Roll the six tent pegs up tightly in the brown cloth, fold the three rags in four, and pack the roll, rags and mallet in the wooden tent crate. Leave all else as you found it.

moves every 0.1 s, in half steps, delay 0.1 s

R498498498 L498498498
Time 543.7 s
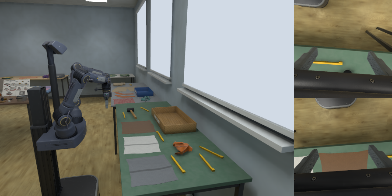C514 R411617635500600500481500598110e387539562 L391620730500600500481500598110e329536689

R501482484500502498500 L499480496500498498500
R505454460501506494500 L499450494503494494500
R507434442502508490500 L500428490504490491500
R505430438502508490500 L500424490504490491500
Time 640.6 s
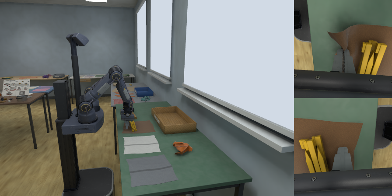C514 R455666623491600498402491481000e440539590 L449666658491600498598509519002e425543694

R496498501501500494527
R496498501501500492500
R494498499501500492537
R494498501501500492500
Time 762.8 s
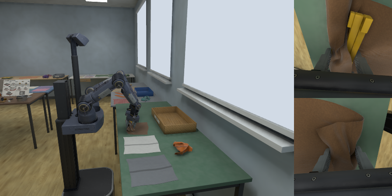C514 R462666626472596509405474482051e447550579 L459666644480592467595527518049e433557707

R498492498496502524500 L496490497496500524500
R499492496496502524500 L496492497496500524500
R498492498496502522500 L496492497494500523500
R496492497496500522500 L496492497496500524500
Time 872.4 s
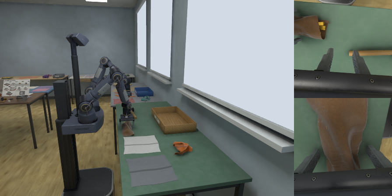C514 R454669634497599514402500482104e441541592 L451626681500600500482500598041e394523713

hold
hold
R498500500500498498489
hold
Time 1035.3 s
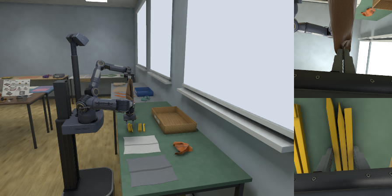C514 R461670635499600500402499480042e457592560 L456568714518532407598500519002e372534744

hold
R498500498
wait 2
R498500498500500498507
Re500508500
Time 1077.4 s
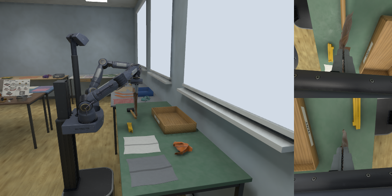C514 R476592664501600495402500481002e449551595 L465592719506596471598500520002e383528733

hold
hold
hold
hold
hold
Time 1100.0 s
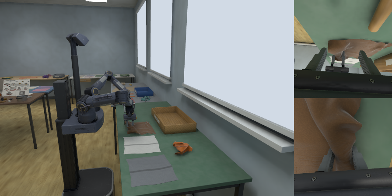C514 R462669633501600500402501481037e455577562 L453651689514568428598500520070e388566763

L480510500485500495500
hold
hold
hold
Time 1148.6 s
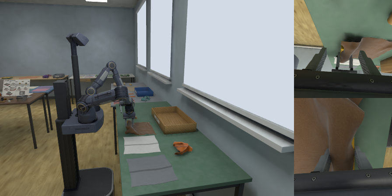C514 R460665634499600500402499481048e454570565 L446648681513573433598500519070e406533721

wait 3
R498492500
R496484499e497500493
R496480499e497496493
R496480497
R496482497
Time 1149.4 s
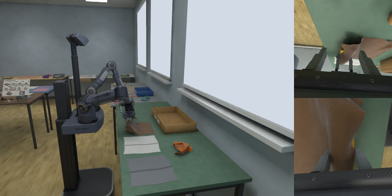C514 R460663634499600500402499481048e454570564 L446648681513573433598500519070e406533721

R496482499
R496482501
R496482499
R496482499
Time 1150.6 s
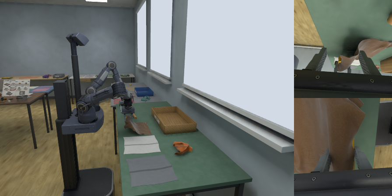C514 R458653634499600500402499481048e451563563 L446648681513573433598500519070e406533721

hold
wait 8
R498488498500498500500 L502488513499492506500
R498478498500496500500 L508476524498484512500
R498472498500494498500 L511470530497482516500
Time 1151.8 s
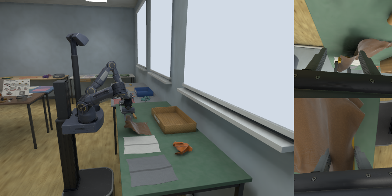C514 R458652634499600499402499480048e450562563 L446647682513573433598502521070e406533721

R500472498500494498500e494496491 L509472528495484515500
R500472498500494500500e494496491 L509472530497482516500
R500474498500496500500 L509474528497482516500
R500474498500496500500 L510476522497480518500
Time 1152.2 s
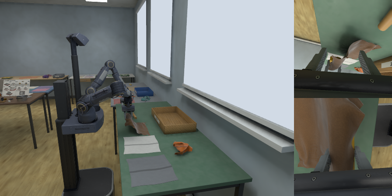C514 R459647633500600500403500476048e449561561 L448642689514573433593514534070e402530720

R500474498500494500500 L509482516494478521500
R500472498500494500500 L511486508494476523500
R500472498500494500500 L508492501493474525503
R501474496500492500500 L508492499493474525500
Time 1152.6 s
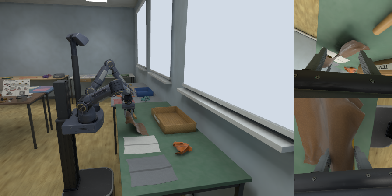C514 R459642633500600500404500473048e447558560 L451638693513573433583528547070e402529719

R501476494502490498500 L508492501493472525500
R504476491502484498500 L510492502494472523500
R506476489500480500500 L508492501492474523500
R508476489500480500500 L508492501491474525500
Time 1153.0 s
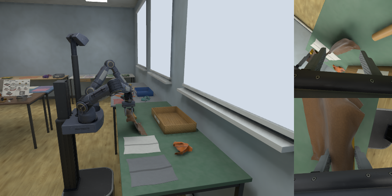C514 R460637632500600501406501465048e445556558 L453636693514572432566545561073e403529717

R508478489500480500500 L508492501493474525500
R506478489500478500500e496504487 L510490502493474525500e511502486
R506478489500478500500e498506489 L510492502494474523503e513502486
R506478489500478500500 L508492501493474525500e512504490
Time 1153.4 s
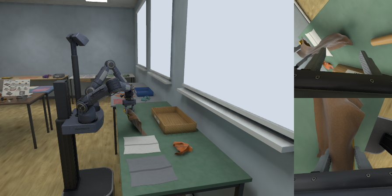C514 R462632630500600500413500450048e443555555 L455635694514571431543559569073e405530715

R506478489500480500500 L508494501491474525500e510504492
R506478489500480500500 L506496499491476525500
R506476487500478500500 L504500499491476527500
R509480485500478500500 L502502498489476526500
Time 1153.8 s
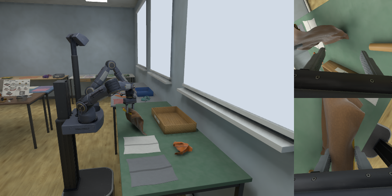C514 R464628627500600500422500437048e442555553 L457634694514569429517569571076e407531713

R509484483500480500500 L504502499489476524500
R510486481500478498500 L504502499491476527500
R510488481500478498500 L503502496491476527500
R511488482498478500500 L503502496489476526500
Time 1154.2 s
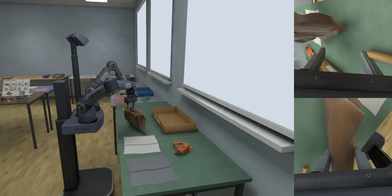C514 R466625624500600501433500426048e440555550 L459634693513567427491574566076e410532713

R511486482500480500500 L504500499489478526503
R510488481500478500500 L506502499491476527500
R510488481500478500500 L505502497491476525500
R510488481500478500500e500512488 L503502496489476526500
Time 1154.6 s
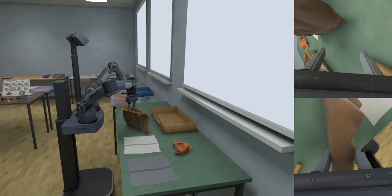C514 R469622620500600500446500416048e438556548 L460635693513564424464574557076e413534712

R510486481500478500500 L504502499489476526500
R511488482500478500500 L504502499489476526500
R511488482500478500500 L504500499491478527500e516512493
R510488481500480498500 L504500499491478525500
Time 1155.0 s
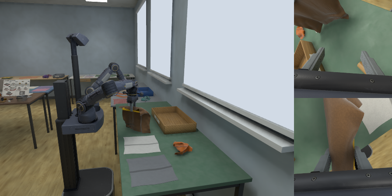C514 R471620616500600500461500408048e438557545 L461636692514561422441569542079e415536712

R510488479500480498500 L505502497489478526500
R512490480500480500500 L502504498489478526500
R512494480498478500500 L500506498491478529500
R512498480500478500500 L501508496490480531500
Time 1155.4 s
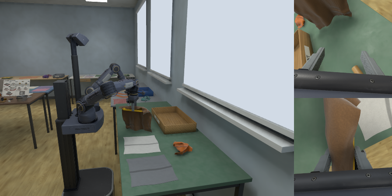C514 R474618612500600501476501403048e436558543 L463636692515558420423557527079e418538711

R510498479500480500500 L501506496489480528500
R512496480500480500500 L501506496491480529500
R512496480500480500500e502516490 L499506496491480529500e516514491
R512496480500480500500 L501506496489480528500
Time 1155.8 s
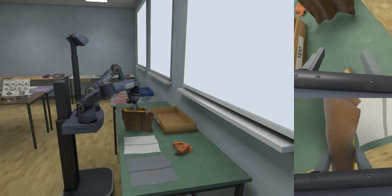C514 R477618607500600500491500400048e436560540 L463638691515555418409540510079e420541711

R512498480500480500500 L501506496489480528500
R512496480500480500500 L500506498491480529500
R511496482500480500500 L500506498491480529500
R512496480500478498500 L500506498488480530500
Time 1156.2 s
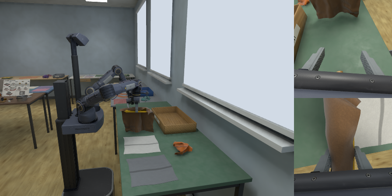C514 R480618603500600500506500400048e435562538 L464640691516552416402519494079e423543710

R510496481500480498500 L501506496489482528500
R506496487500488500500 L498504498495488517500
R501498496
hold
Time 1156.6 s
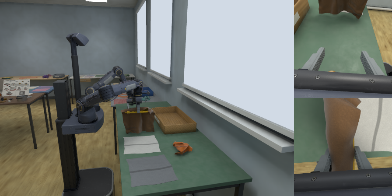C514 R483617599500600501520501402048e435563537 L464641690516550415402499481079e424546710

hold
hold
hold
R496496501
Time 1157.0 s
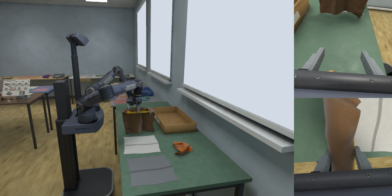C514 R483618599500600501520501402048e435564537 L464641690517550415402499480079e424545710

hold
hold
hold
hold
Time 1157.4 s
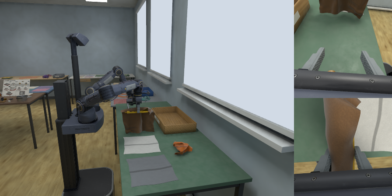C514 R482617599500600501520501402048e435563537 L464641690517550415402500481079e424545710

hold
hold
hold
hold
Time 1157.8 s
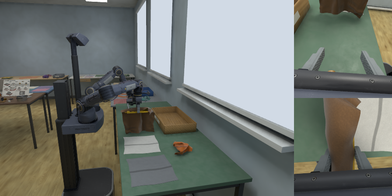C514 R482618599500600501520501402048e435563537 L464641690517550415402500481079e424545710

R495506515
R493512527
R492516533
R492516533e521514516
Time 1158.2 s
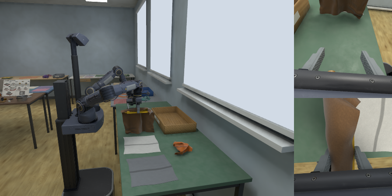C514 R482619602500600500520500402048e436564538 L464641690517550415402500481079e424545710

R492518531e521516516
R493520529e519514516
R491520529e519512518
R491520529
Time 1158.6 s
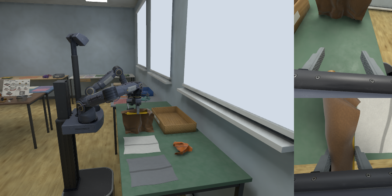C514 R481624609500600500520500402048e440566541 L464641690517550415402500481079e424545710

R493522529
R493522527
R491520527
R491520529
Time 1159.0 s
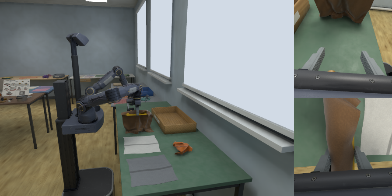C514 R480629615500600500520500402048e444569545 L464641690517550415402500481079e424545710

R493520529
R493522527
R493524525
R491522525e517518519
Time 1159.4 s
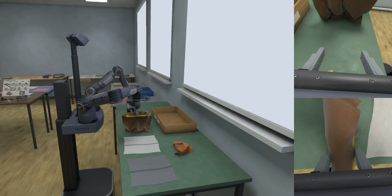C514 R478634621500600500520500402048e447571549 L464641690517550415402500481079e424545710

R491524527e518520522
R493522527e518518524
R493522527e516514523
R493522525e516514525
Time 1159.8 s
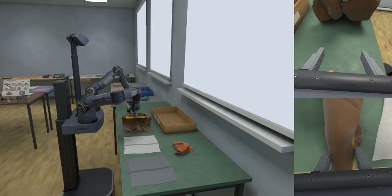C514 R477639626500600500520500402048e451574553 L464641690517550415402500481079e424545710

R491524525e516516525
R491524525e514516523
R493524525e514518523
R493522525e514520523
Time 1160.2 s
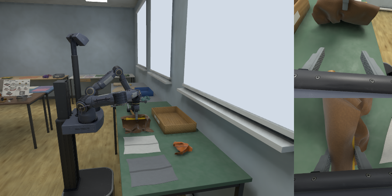C514 R476645632500600500520500402048e454577557 L464641690517550415402500481079e424545710

R493524525
R494526523
R492526523
R491524525
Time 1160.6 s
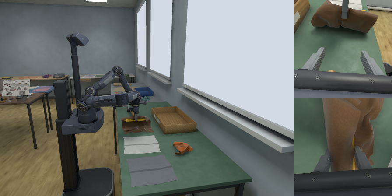C514 R475651637500600500520500402048e456581562 L464641690517550415402500481079e424545710

R494524523
R493524525
R494524521498500498500
R494526523
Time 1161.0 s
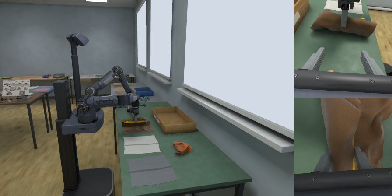C514 R474657643500600500520500402048e458584567 L464641690517550415402500481079e424545710

R494526521500500500500e509528520
R492528521e508528522
R492526523
R494524523
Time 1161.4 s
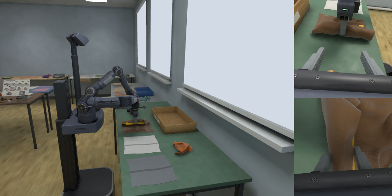C514 R473663647500600500520500402048e460589572 L464641690517550415402500481079e424545710

R493520527
R493514529
R494504519
hold
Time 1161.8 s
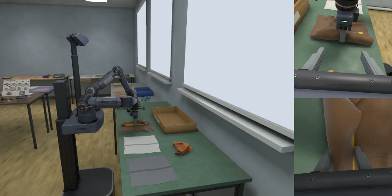C514 R472668653500600500520500402048e462591578 L464641690517550415402500481079e424545710

hold
R498498498
hold
R498498500
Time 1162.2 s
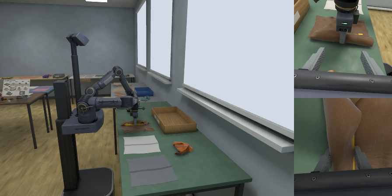C514 R472668654500600500520500402048e462591579 L464641690517550415402500481079e424545710

hold
R498498500
R498500502
hold
R498500502
R498500502
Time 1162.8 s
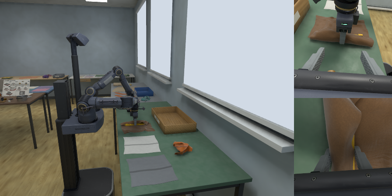C514 R471668655500600500520500402048e462591579 L464641690517550415402500481079e424545710

R498500502
R500500502
R500502500
R498502500
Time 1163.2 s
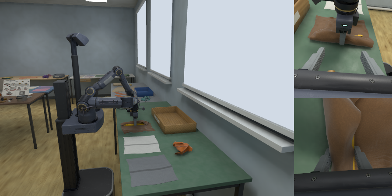C514 R471669655500600500520500402048e462592580 L464641690517550415402500481079e424545710

R498502500
hold
R498502500
hold
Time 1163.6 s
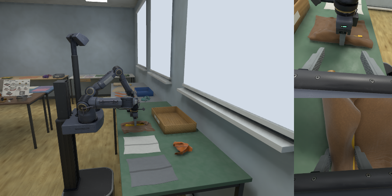C514 R471670655500600500520500402048e462592580 L464641690517550415402500481079e424545710

hold
hold
R498500500500500500510
R498500500500500500504
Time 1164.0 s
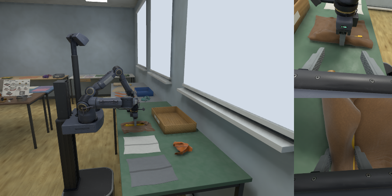C514 R471670655500600500520500402048e462592580 L464641690517550415402500481079e424545710

hold
R498498500
R498498500500500500504
hold
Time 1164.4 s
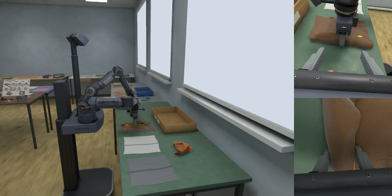C514 R471670655500600500520500402052e462592580 L464641690517550415402500481079e424545710

R498496498500500500508
hold
R498496500500500500505
R498496500
